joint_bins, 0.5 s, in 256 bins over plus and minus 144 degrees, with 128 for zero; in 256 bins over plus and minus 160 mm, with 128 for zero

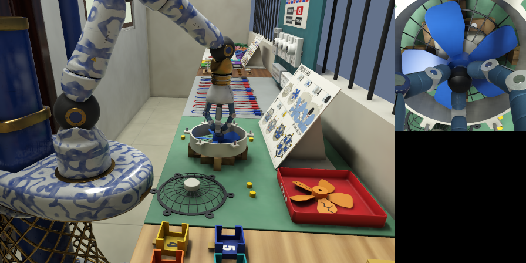R joints -38 18 8 110 -3 53 62, 357 292 904, 0 0 -100, 96 -26 0, 25, tips 0 -21 146, 19 6 146, -19 9 147. Torso joints 454. Base. Camera 613 -569 1256, -33 87 -38, 93 36 1

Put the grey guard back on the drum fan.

128 128 128 128 128 128 128 68 128 123 129 131 132 128 123 132 127 128 128 128 128
